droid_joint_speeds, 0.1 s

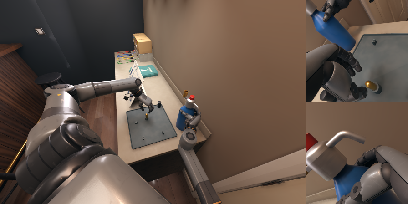R joints 15 2 -46 76 -70 -38 170, 610 112 177, 66 73 -20, 74 -67 1, 80, tips 28 -7 124, 27 85 125, 6 94 125, -17 93 121. L joints 22 80 -36 94 117 -60 -72, 494 382 112, 0 0 -100, -29 96 0, 34, tips 17 -22 123, 26 -72 125, 6 -72 124, -13 -40 67. Torso joints 792. Base. Head 36 44. Camera 112 46 691, 58 42 -70, 58 -81 0

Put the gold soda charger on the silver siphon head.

[0.00, 0.00, 0.00, 0.01, 0.00, 0.00, 0.00, 0.32, 0.000, 0.000, 0.000, 0.000, 0.000, 0.000, 0.000, 0.000, 0.000, 0.000, 0.000, 0.000, -0.03, -0.27, -0.09, -0.25, -0.15, 0.06, -0.16, 0.64, 0.000, 0.000, 0.000, 0.000, 0.000, 0.000, 0.000, 0.000, 0.000, 0.000, 0.000, 0.000, 0.000, 0.000, 0.000, 0.00, 0.00, 0.00]
